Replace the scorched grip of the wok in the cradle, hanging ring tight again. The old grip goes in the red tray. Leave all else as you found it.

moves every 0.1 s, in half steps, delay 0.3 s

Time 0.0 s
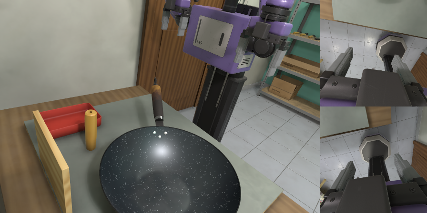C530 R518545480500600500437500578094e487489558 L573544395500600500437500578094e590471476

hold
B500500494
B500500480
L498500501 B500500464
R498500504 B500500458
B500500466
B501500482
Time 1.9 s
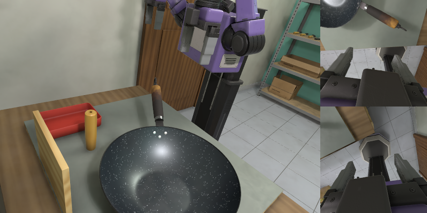C530 R497544494500600500458500591094e485489577 L529544398500600500458500591094e565471471

hold
hold
hold
hold
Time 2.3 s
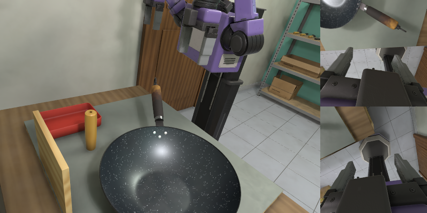C530 R496545493500600500458500591094e485489577 L529544398500600500458500591094e565471471

hold
R514518484491510494500 L495506496498484501500e501498494
R526536467484522486500 L487512491496468500500
R534552452478532481500 L480518487494456502500e489504490
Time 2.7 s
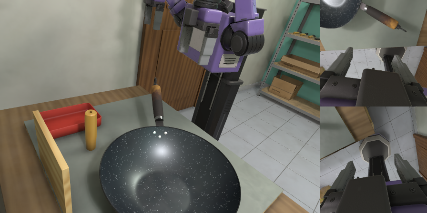C530 R495545493500600500458500591094e485489577 L528544398500600500458500591094e565471471

R532554449476534477500 L477518486494452502500e490502488
R531552447476534477500 L479520485494452502500e488504489
R531546447475534476500 L480520487494452502500e479508492
R531544447475534476500 L480524487494454502500e481508489
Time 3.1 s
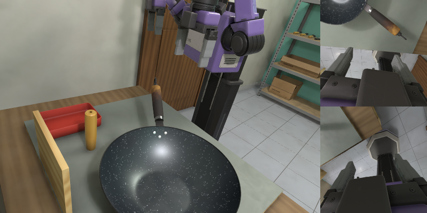C530 R500552487508599489473513595094e480494575 L526547396500600497439502579094e563471470

R526542448477536475500 L479524485495454503500e484506486
R523540447478536476500 L479528485495454503500e490502478
R522536446479536475500 L478528483495452503500e485506481
R521534444479534475500 L478530483495452503500e479508482
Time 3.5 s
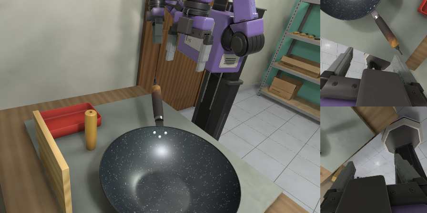C530 R505560477518594472496529596094e475502574 L522551393500600494419504558094e560472468

R518530446478534473500 L476532485495452503500e481508481
R513528446480534472500 L476534485495454503500e482508479
R511524446480534472500 L476536485495454503500e484508475
R509522444482534471500 L477538482493454504500e475514480
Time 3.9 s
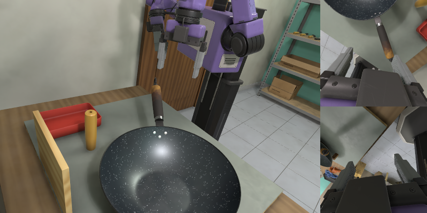C530 R509566468524587457520539590094e472508571 L518556390501600491405504532094e557473464

R508520445482534471500 L475540480493454504500e474516478
R506518446482534471500 L477542482493454504500e473516477
R503514446481534470500 L476540485496458505500
R501510445482534469500 L484528489498472504500
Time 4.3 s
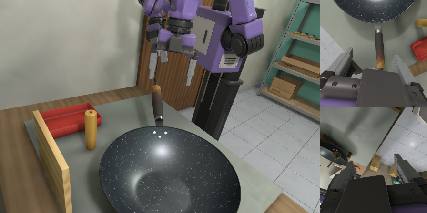C530 R510570458527577443545543579094e470514568 L514563387502599488400502504094e553475460

R499508446484532467500
R496504446484532467500
R496504446484530467500
R493500445484530467500
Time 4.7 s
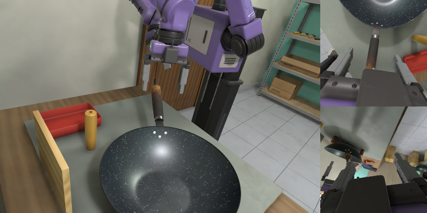C530 R511572450527567431564541565094e469517566 L511568385502599487401500485094e550477457

R492500446486530466500
R487496446486532466500
R486494448485530465500
R482490445485530465500
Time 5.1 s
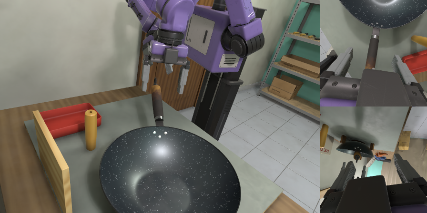C530 R510573439525554420584530546094e468524560 L511568385502599487401500484094e549478457

R482490445486530464500
R481488448487530465500
R482490452488528467500
R486492466490518478500
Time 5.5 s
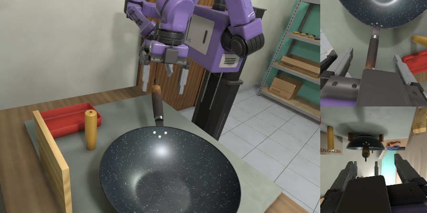C530 R507572430521542412595514529094e467539557 L510568385502599487401500485094e549478457

hold
hold
hold
hold
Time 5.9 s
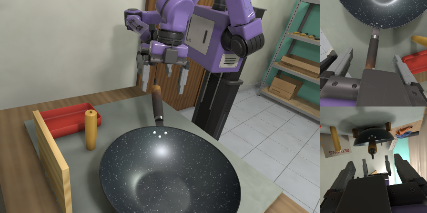C530 R504570423515534407599500516094e469550554 L510568385502599487401500485094e549478457

R504506483500502500460
R505512466500502500460
R508518452500500500460
R508520450
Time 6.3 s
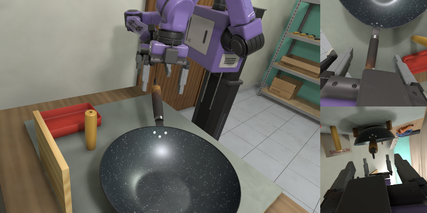C530 R504570423515534407599500516083e469551553 L510568385502599487401500485094e549478457

R508518457
R506516465
R503508479
hold
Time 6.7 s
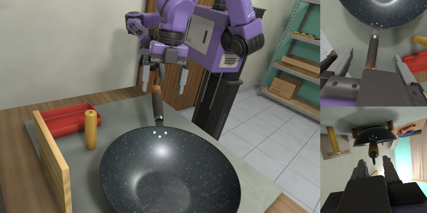C530 R506573415515534407599500516043e471552547 L510568385502599487401500485094e549478457

hold
hold
R500500500500500500460
R500500500500500500460
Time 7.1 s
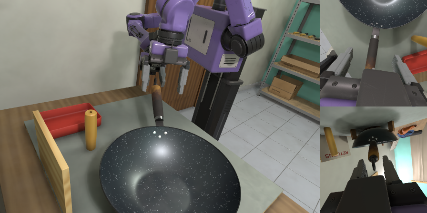C530 R506575412515534407599500516043e473552543 L510568385502599487401500485094e549478457

R500500500500500500462
hold
hold
R498500501499500506500
R498500501498498511500
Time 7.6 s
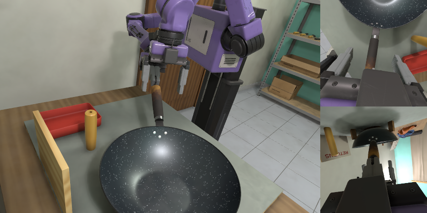C530 R506575412515534407599500516005e473552543 L510568385502599487401500485094e549478457

R500500500496492524500
R500500500494486539500
R500500500489476569500
R500500500485466595500
R500500500481460612500
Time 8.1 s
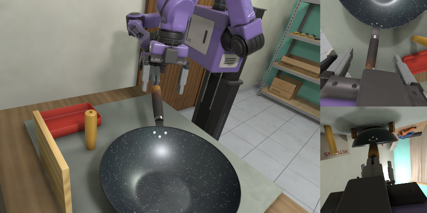C530 R506575412515534407598506518005e473551543 L511568385502599487401500485094e549478457

R500500500481458619500
R498500501481456619500
R498500501480456622500
R498500501481456619500
